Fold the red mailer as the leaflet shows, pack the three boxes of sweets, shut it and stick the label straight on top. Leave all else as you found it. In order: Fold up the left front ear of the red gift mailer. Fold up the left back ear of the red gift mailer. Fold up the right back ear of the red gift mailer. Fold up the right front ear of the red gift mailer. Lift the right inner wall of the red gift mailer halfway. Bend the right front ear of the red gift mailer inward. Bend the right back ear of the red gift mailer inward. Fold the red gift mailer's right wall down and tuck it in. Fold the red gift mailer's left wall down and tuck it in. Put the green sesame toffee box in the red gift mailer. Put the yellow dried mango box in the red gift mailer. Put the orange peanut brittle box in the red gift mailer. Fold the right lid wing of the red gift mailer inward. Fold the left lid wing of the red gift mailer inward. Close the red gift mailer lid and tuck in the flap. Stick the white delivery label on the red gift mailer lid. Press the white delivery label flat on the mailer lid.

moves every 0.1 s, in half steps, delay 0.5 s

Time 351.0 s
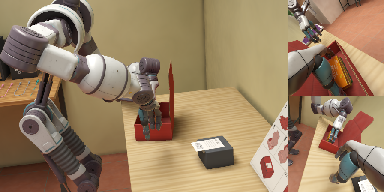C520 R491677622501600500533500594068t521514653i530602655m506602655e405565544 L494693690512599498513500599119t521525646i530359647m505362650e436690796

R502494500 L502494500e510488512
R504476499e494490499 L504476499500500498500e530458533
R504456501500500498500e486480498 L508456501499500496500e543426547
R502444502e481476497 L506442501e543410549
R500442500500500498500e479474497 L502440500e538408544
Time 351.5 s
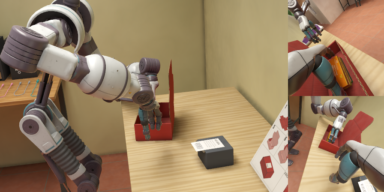C520 R491677622501600500533500594068t521514653i530602655m506602655e405565544 L494693690512599498513500599119t522523647i530362648m505362650e436690796

R500448500e479482497 L500448500500500500500e527414536
R500458500e481492497 L498460500e516418532
R498470498500500502500e484504499 L496472499498500502500e507422529
R494488499501500504500e484520499 L494488499499500504500e499428529
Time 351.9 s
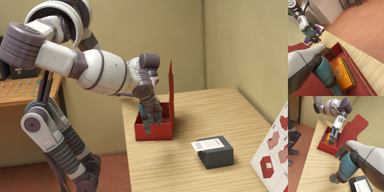C520 R492670622502600500533499594068t521514653i530602655m506602655e403563544 L495686690515599499513500599119t522523647i530362648m505362650e442682802

R494506499 L490506500e497458521
R496510501498500502500 L494510501498500502500e498488513
hold
hold
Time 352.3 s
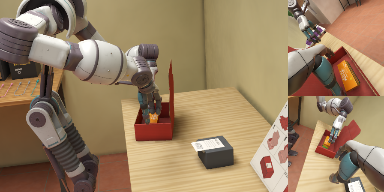C520 R492659622503600500533499594068t521514653i530602655m506602655e399559544 L495675690515599499512499599119t522523647i530362648m505362649e449663810

hold
B499500500
B491498499
B478494496
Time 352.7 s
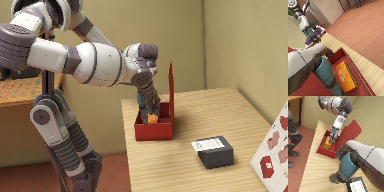C520 R491661622500600500533500594068t521514653i530602655m506602655e397563544 L493676690512599499512500599119t522523647i530362648m505362649e448653814

B464490494
B452488493
B444486492
B441485491
